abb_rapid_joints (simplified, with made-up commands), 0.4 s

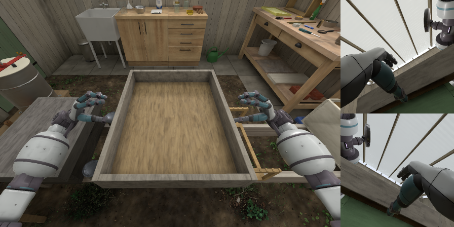R joints 36 42 -10 84 164 -87 -91, 593 -300 991, 0 99 -11, 0 11 99, 112, tips 21 -8 153, 30 124 155, 6 124 154. L joints 35 39 -6 86 160 -86 -89, 591 280 992, 1 -99 -11, 0 11 -99, 112, tips 21 8 153, 30 -124 155, 6 -124 155. Torso joints 463. Base. Head 0 49. Camera 203 0 1420, 66 0 -75, 0 -100 0
T_ROB_R: MoveAbsJ [36.4,42.5,-9.7,83.8,163.7,-87.3,-91.0], v10, fine, tool0;
T_ROB_R: g_MoveTo 112.3;
T_ROB_R: Set_thumb [20.9,-8.4,153.2];
T_ROB_R: Set_index [30.0,124.4,154.7];
T_ROB_R: Set_middle [6.0,124.0,154.4];
T_ROB_L: MoveAbsJ [35.0,38.6,-6.0,86.2,159.7,-85.8,-88.5], v10, fine, tool0;
T_ROB_L: g_MoveTo 111.9;
T_ROB_L: Set_thumb [21.1,8.3,153.4];
T_ROB_L: Set_index [30.3,-124.0,155.0];
T_ROB_L: Set_middle [5.8,-124.0,154.5];
Set_torso [463.5];
Set_base [0.0,0.0,0.0];
Set_head [0.0,48.7];

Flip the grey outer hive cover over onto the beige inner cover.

T_ROB_R: MoveAbsJ [35.5,36.4,-7.5,81.7,163.6,-89.4,-90.7], v80, fine, tool0;
T_ROB_R: g_MoveTo 112.2;
T_ROB_R: Set_thumb [21.0,-8.0,153.3];
T_ROB_R: Set_index [29.9,124.4,154.8];
T_ROB_R: Set_middle [6.1,123.9,154.3];
T_ROB_L: MoveAbsJ [34.3,31.6,-3.1,84.1,158.5,-88.2,-87.8], v80, fine, tool0;
T_ROB_L: g_MoveTo 111.8;
T_ROB_L: Set_thumb [21.2,7.9,153.4];
T_ROB_L: Set_index [30.2,-123.8,155.0];
T_ROB_L: Set_middle [5.9,-123.8,154.5];
Set_base [0.1,-0.1,0.0];
